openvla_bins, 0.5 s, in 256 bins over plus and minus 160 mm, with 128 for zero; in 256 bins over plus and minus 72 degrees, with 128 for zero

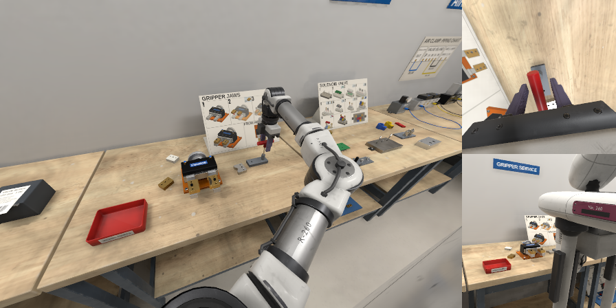R 158 -38 713, -1 78 62, 32 59 -74, 45. Base. Camera 1385, 0 -79 -61

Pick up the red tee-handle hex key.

128 128 128 128 128 128 11 128 128 128
